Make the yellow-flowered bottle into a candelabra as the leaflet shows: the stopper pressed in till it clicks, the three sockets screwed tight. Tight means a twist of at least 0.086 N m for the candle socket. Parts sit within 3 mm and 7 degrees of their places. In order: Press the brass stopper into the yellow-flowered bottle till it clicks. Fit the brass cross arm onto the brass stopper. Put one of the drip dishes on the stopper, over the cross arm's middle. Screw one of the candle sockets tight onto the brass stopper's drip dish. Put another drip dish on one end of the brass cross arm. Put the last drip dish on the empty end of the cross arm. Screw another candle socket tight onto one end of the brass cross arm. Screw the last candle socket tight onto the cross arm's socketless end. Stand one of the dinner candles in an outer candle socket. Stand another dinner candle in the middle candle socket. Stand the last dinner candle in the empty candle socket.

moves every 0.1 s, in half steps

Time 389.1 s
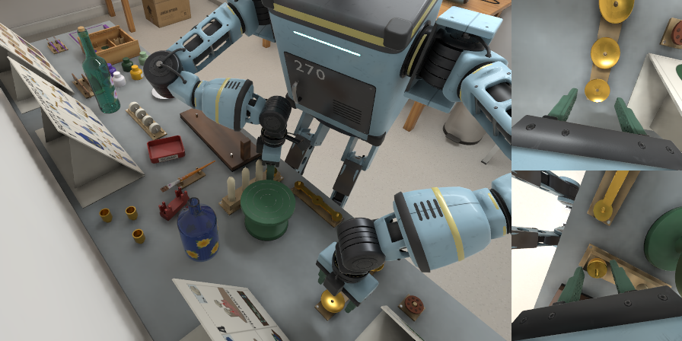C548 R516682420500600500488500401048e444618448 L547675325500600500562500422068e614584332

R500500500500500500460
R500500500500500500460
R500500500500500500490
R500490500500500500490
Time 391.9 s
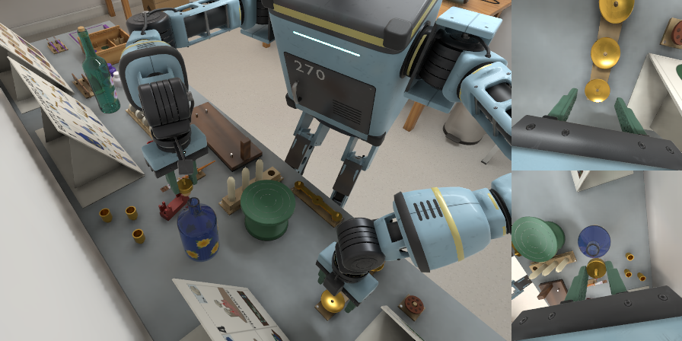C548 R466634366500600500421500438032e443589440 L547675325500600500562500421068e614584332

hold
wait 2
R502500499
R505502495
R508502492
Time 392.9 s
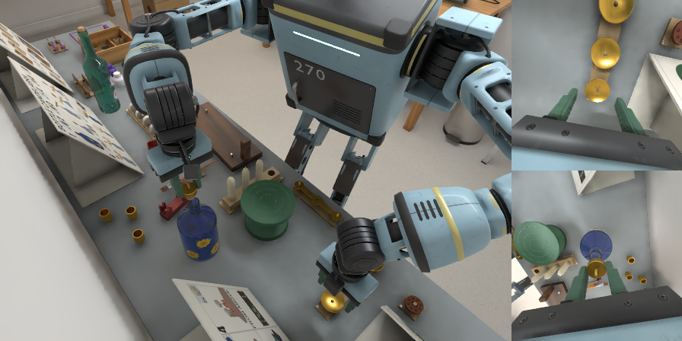C548 R469634364500600500421500438032e445589437 L547675325500600500562500422068e614584332

R508502492
R508500492
R506500493
R503504495
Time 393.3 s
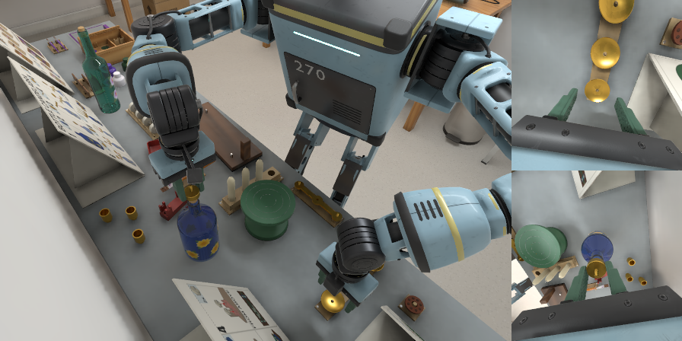C548 R470635362500600500421500438032e446589435 L547675325500600500562500422068e614584332

R502506499
R500508500
R498510501
R500512502
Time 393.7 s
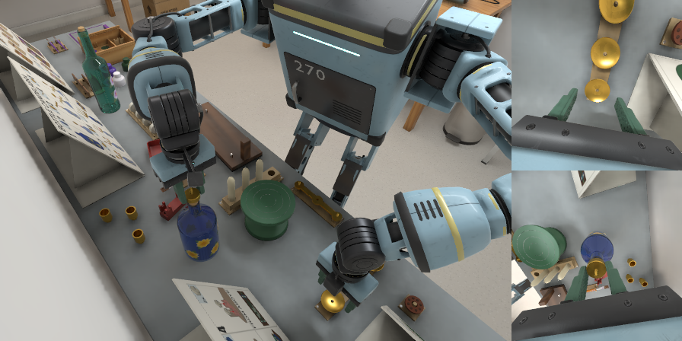C548 R470637362500600500421500438032e447590435 L547675325500600500562500422068e614584332

R500510500
R500510500
R502510500
R502512500
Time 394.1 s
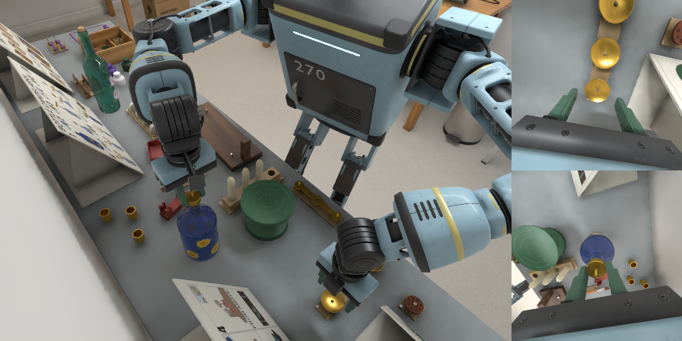C548 R471639362500600500421500438032e446591436 L547675325500600500562500422068e614584332

R500512500
R500512500
R500510500
R500514500
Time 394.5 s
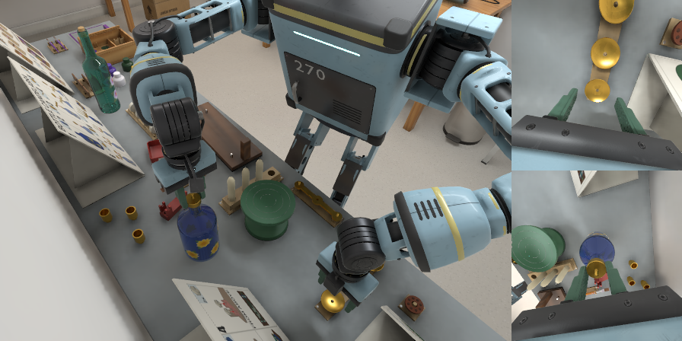C548 R471641362500600500421500438032e447592436 L547675325500600500562500422068e614584332

R500518500
R500522500
R502524500
R498500500
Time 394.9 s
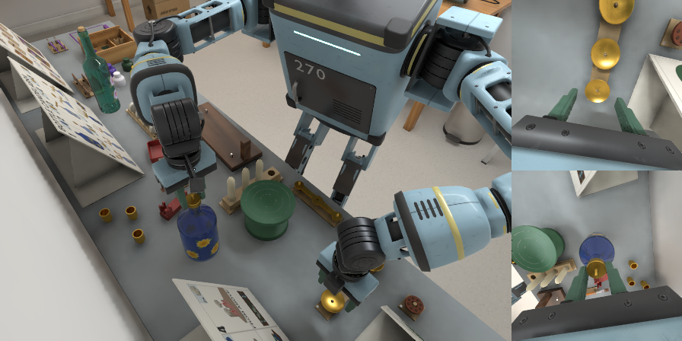C548 R470641362499600499421499438032e447592436 L547675325500600500562500422068e614584332

R500500500
hold
hold
hold
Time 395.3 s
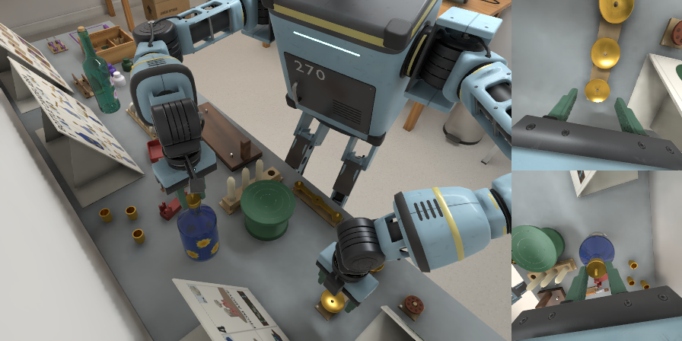C548 R470641362499600500421499438032e447592436 L547675325500600500562500422068e614584332

hold
R501500502500520498500
R501500502500540498500
R500500500500546498500
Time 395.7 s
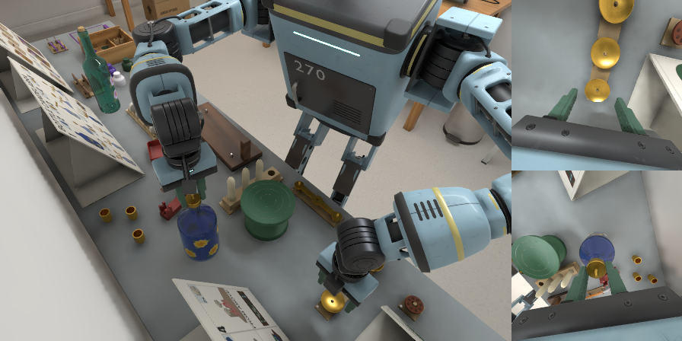C548 R471641362500600500411500454032e446592436 L547675325500600500562500422068e614584332

R500500500500542500500
R500500500502526500500
R500500500500510500500
hold
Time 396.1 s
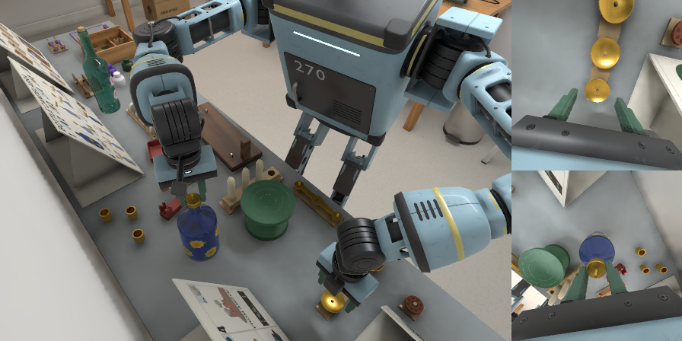C548 R471641362500600500405500469032e446592436 L547675325500600500562500422068e614584332

hold
R500500500500500500514
hold
hold
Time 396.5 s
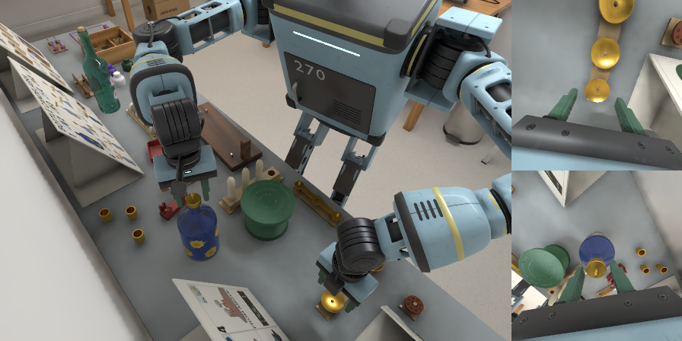C548 R471641362500600500405500469046e446593436 L547675325500600500562500422068e614584332

hold
R500498500
R500484500
R500466500
R502442500
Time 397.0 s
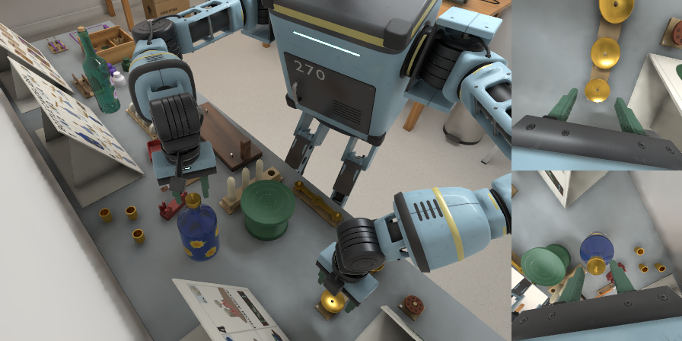C548 R470637362500600499405500469046e446591436 L547675325500600500562500422068e614584332

R511428505500498498500
R538438520500494500500
R565466537500490500500
R580500544502488500500
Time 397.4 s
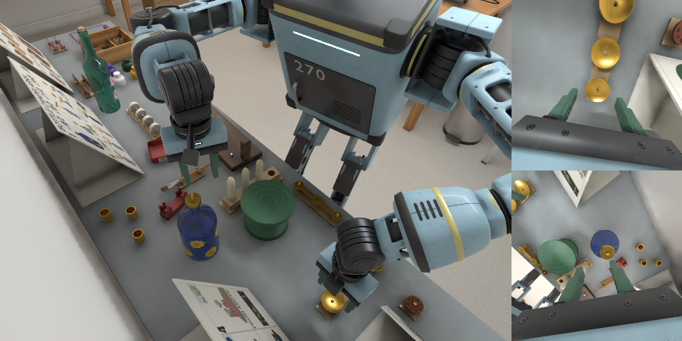C548 R478625366500600499406500465046e446585436 L547675325500600500562500422068e614584332

R584524545502488500500
R582540545500488500500
R580546544500488498500
R580550542500488498500
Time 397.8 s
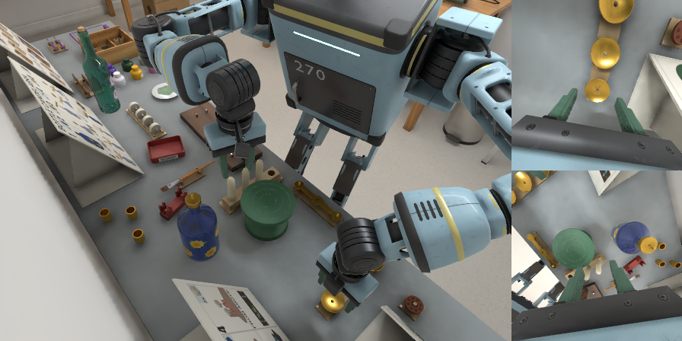C548 R496633376500600499410500456046e446590435 L547675325500600500562500422068e614584332

R580552542500488500500
R578552542502488500500
R578552542502488500500
R578554542500488500500
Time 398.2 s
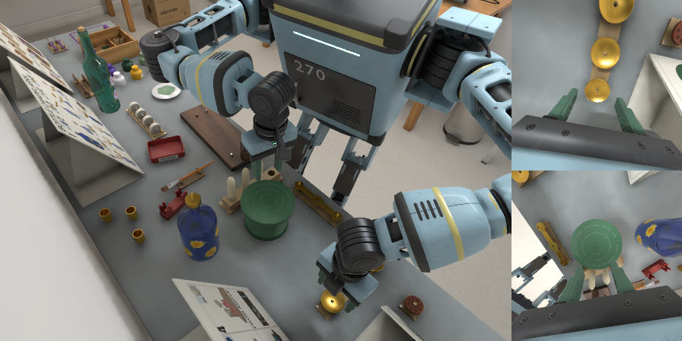C548 R513644386499600500414500448046e451597431 L547675325500600500562500422068e614584332

R578552542500488498500
R578552544500490498500
R578554544500490500500
R576556541500488500500
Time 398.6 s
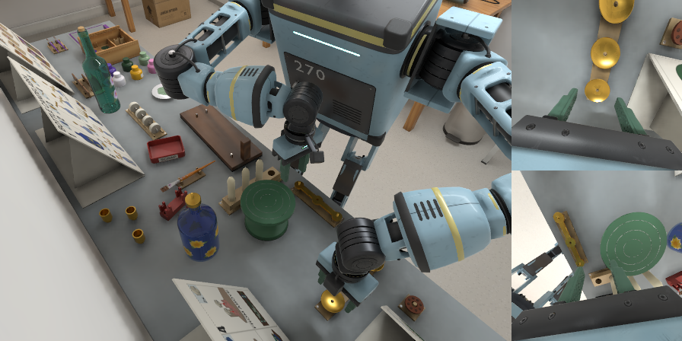C548 R530656395500600500419500441046e459605426 L547675325500600500562500422068e614584332

R571560538500488500500
R556566530500492500500
R540568522500494500500
R522558512
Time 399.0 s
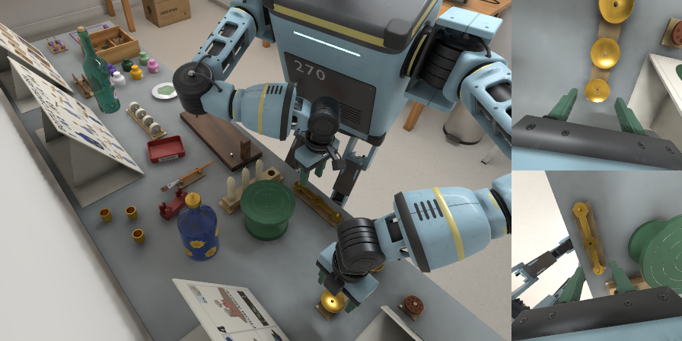C548 R543670402500600500423500436046e468613423 L547675325500600500562500422068e614584332

R507540504
R500520502
R498506500
hold
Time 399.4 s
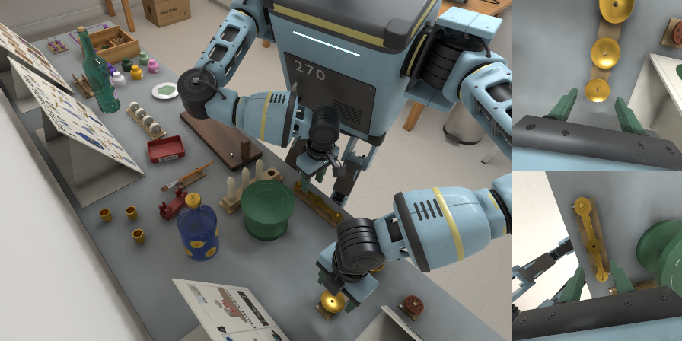C548 R544676403500600500424500435046e469616424 L547675325500600500562500421068e614584332

hold
hold
R498510500500498500490
R496524499500496500500
R496536499500496500500
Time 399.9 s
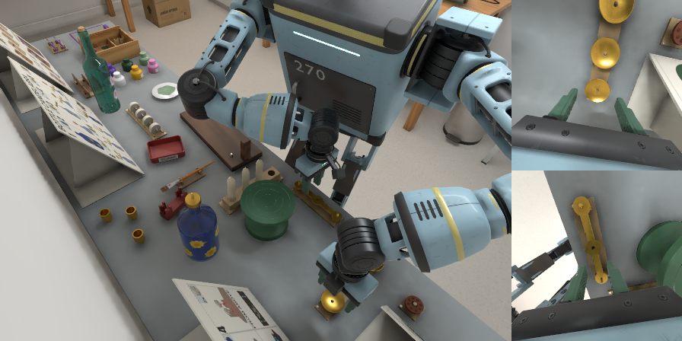C548 R543678402500600500424500434036e469617424 L547675325500600500562500422068e614584332

R498542500
R500538498
R500530500
hold
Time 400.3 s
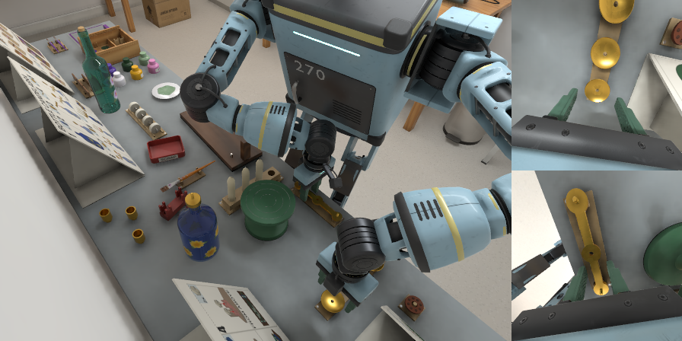C548 R543686402500600500425500434036e470621426 L547675325500600500562500422068e614584332

R500504500
hold
hold
R500500500500498500464
hold
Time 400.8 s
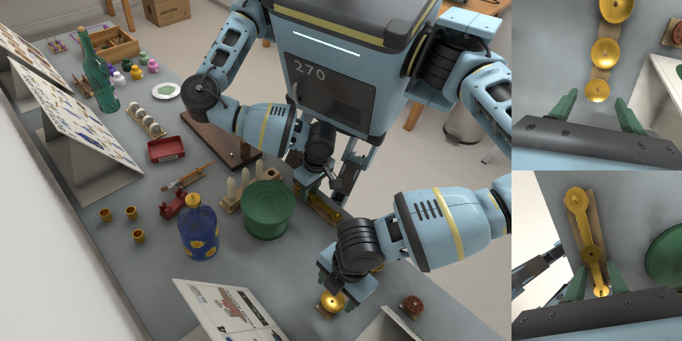C548 R543686402500600500426500433031e470621426 L547675325500600500562500422068e614584332

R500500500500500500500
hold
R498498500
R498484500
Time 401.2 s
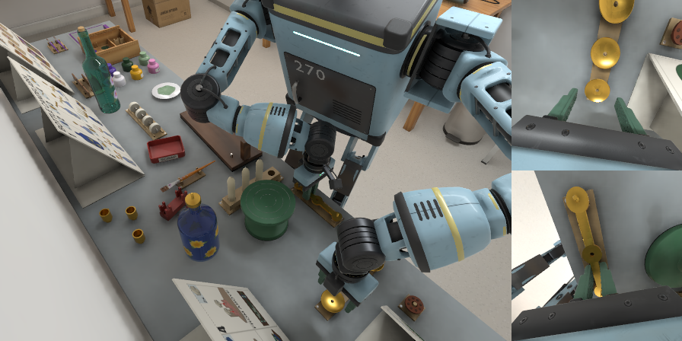C548 R543686402500600500426500433014e470621426 L547675325500600500562500422068e614584332

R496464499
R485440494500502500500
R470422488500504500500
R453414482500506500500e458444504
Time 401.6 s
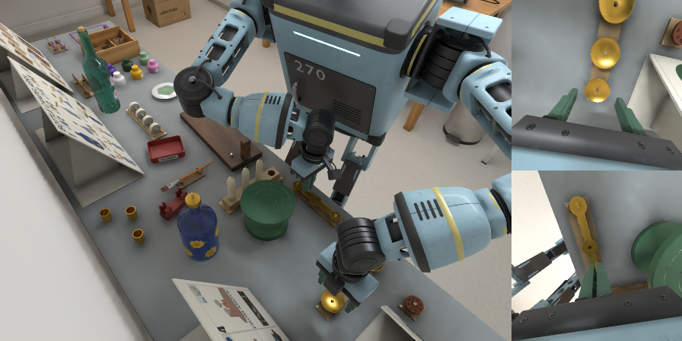C548 R540674401500600500424500434000e466615425 L547675325500600500562500422068e614584332

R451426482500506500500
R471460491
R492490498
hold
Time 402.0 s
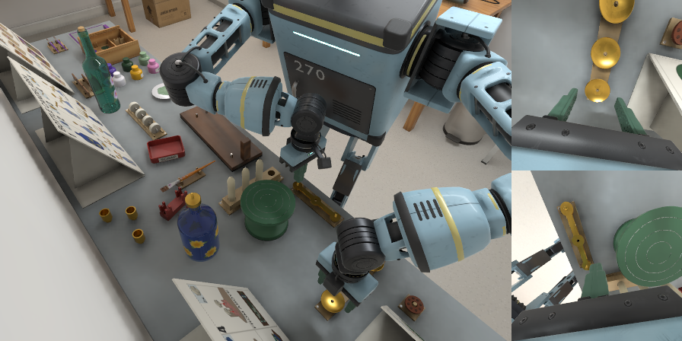C548 R533665399500600500423500436000e460608427 L547675325500600500562500422068e614584332

R502502500500500500540
R513508505500498500500
R528518511500496500500
R544534515500496500500
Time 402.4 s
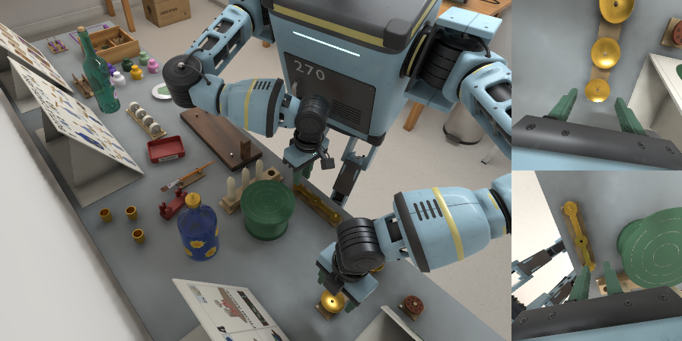C548 R536666400500600500424500435032e463609425 L547675325500600500562500422068e614584332

R551546517500494500500
R536546511
R513540505
R500524502
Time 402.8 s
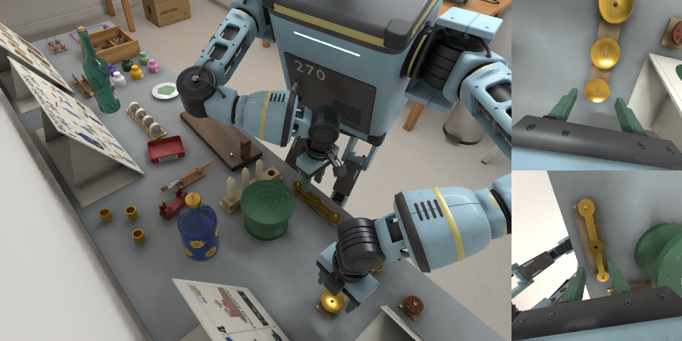C548 R543676402500600500425500433040e469615424 L547675325500600500562500422068e614584332

R498508500
hold
hold
hold
R496508499500500500496
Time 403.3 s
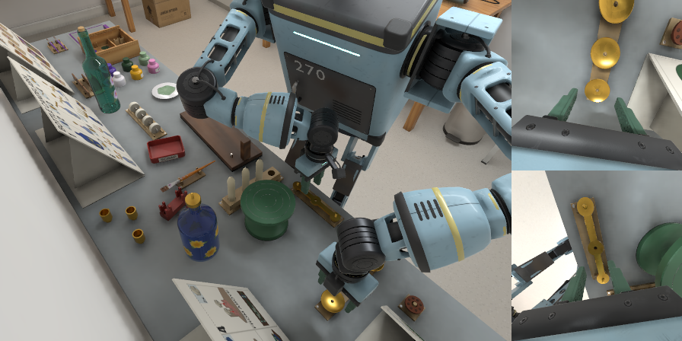C548 R543677402500600500425500433040e469616424 L547675325500600500562500422068e614584332

R494520499
R494532499
R496538499
R498534500
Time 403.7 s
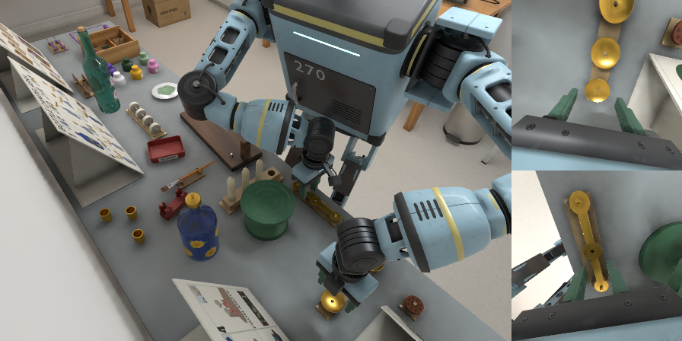C548 R542684402500600500425500433036e469619425 L547675325500600500562500422068e614584332

R500524500
R500512502
R500504500
hold
hold
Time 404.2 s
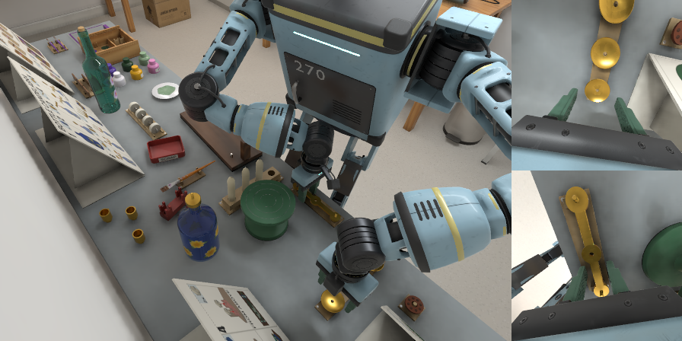C548 R542686402500600500425500433036e469620426 L547675325500600500562500422068e614584332

R502500500502500500464
hold
R500500500
hold
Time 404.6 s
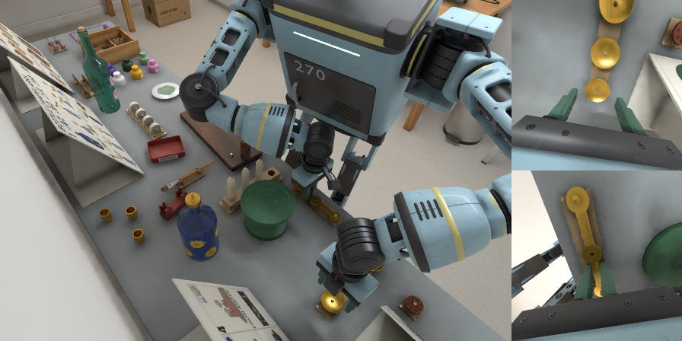C548 R542686402500600501425500433014e469620426 L547675325500600500562500422068e614584332

R498498500
R498484500
R496464499
R485440494
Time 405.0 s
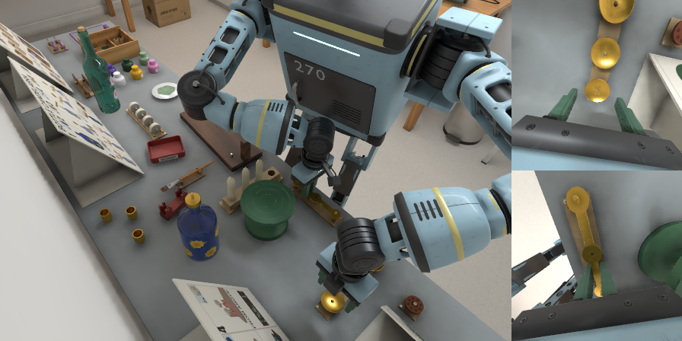C548 R541681402500600501425500433014e469619425 L547675325500600500562500422068e614584332

R474420489500504500500
R459412484500506500500
R445414480500506500500
R434420476500508500500
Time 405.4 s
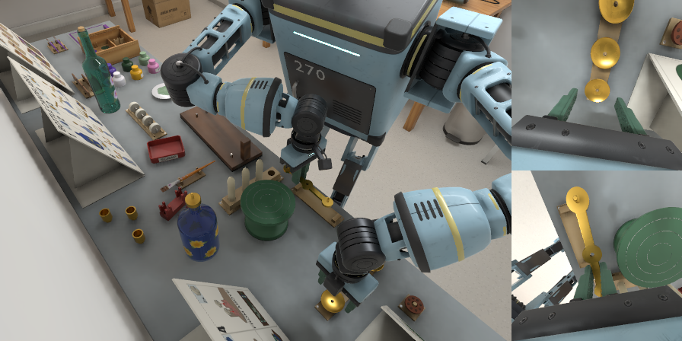C548 R531663398500600500423500437014e461608426 L547675325500600500562500422068e614584332

R424430473500510500500
R416438471500510500500
R413444468500510500500
R413448468500510500500
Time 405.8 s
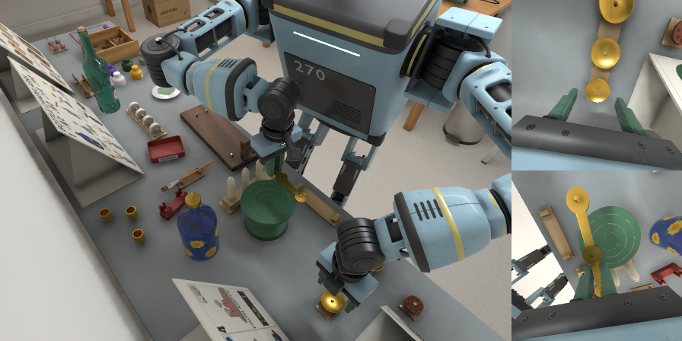C548 R513650392500600501418500443014e450600433 L547675325500600500562500422068e614584332

R411450470500512500500
R409450469500512500500
R409452467500510500500
R409452467500510500500e474464529
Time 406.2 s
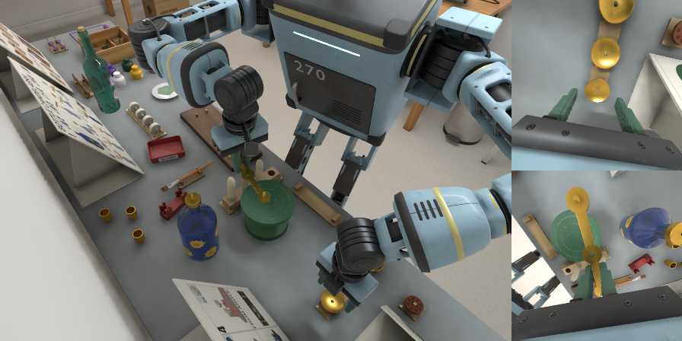C548 R493639385500600501414501450014e442593441 L547675325500600500562500422068e614584332

R411452468498512500500
R409454467498512501500
R409460469500510502500
R413474470500510500500
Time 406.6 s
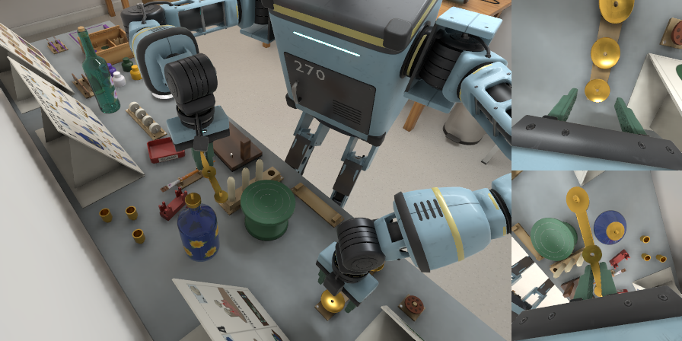C548 R474630378500600501410500457014e439587445 L547675325500600500562500422068e614584332

R422494473500510500500
R452516484
R483528496
R498520500
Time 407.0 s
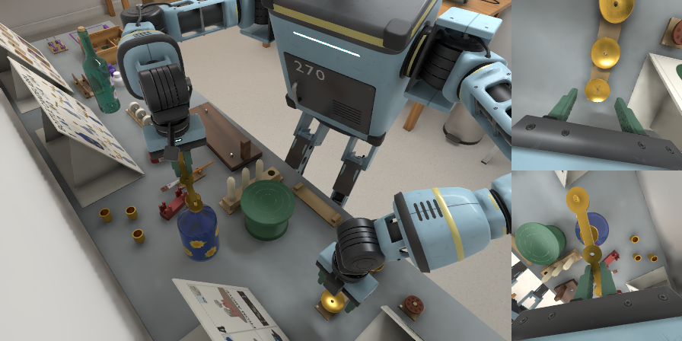C548 R465633375500600501408500460014e438588446 L547675325500600500562500422068e614584332

R502506500
hold
hold
R500498500498502500500
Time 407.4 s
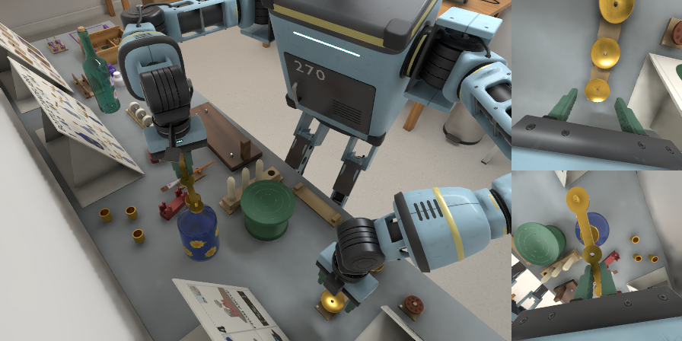C548 R465633375500600501408500460014e438588446 L547675325500600500562500422068e614584332

hold
R500498500500500500500
hold
R500500498
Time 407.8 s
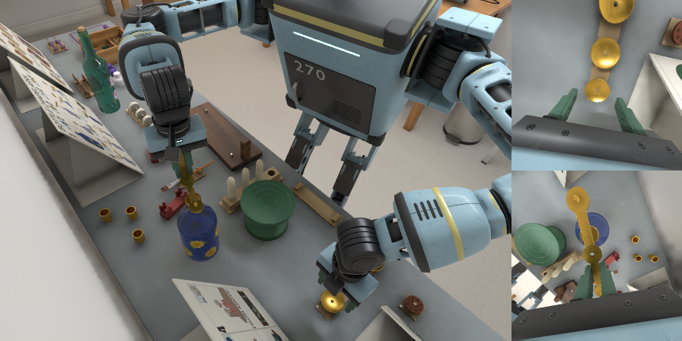C548 R465633375500600500408500461014e438588446 L547675325500600500562500422068e614584332

R503500495
R504502493
R504502491
R505502489
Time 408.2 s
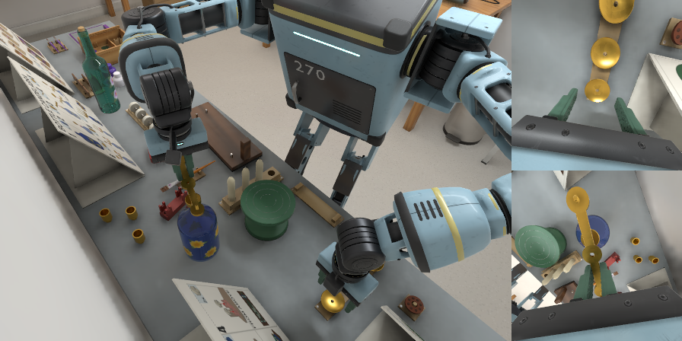C548 R466634373500600500408500461014e439588445 L547675325500600500562500422068e614584332

R505502489
R504504491
R504502491
R504502491
